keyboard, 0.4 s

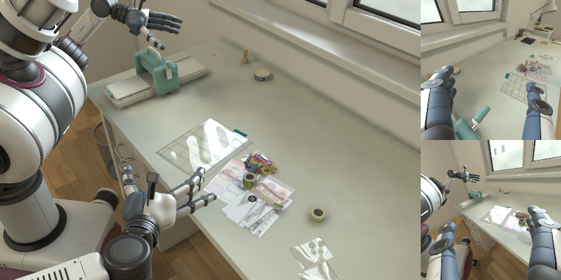R -114 559 542, 11 19 98, 98 11 -14, 126, tips 0 -76 145, 23 74 147, 0 74 147, -23 103 129. L -158 564 1200, 89 37 -25, -28 2 -96, 126, tips 0 76 145, 23 -74 147, 0 -74 147, -23 -74 147. Camera 835, -2 65 76, 100 3 0

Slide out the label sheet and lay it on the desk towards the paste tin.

R> d5 f24 w18 k12 q2 l6 L> d52 f11 s26 k8 q5 j6
